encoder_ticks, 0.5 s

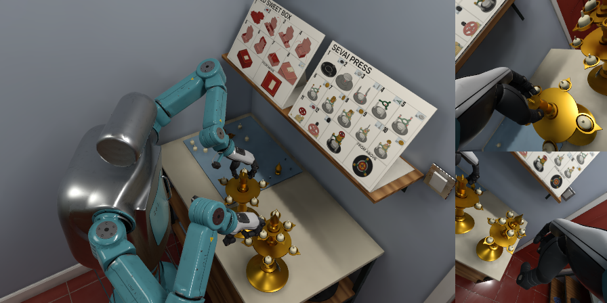R joints 89 52 -43 123 83 -100 38, 428 -204 418, 0 0 -100, 90 44 0, 31, tips 16 15 107, 16 78 107, 6 43 74. L joints 123 38 -106 133 70 -87 108, 422 135 300, 0 0 -100, -98 -21 0, 32, tips 15 -23 124, 24 -70 125, 7 -70 125. Torso joints 324. Base. Camera 420 -787 1347, -4 70 -71, 100 5 -1
3063,2640,1561,3446,2997,914,2485,31,16,15,107,16,78,107,6,43,74,3448,2477,845,3565,2845,1059,3282,32,15,-23,124,24,-70,125,7,-70,125,324,0,0,2048

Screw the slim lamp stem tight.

3062,2640,1560,3447,2996,915,2486,30,16,15,107,16,78,107,6,43,74,3452,2466,841,3558,2856,1049,3297,28,15,-26,124,24,-67,125,7,-67,125,325,0,0,2048
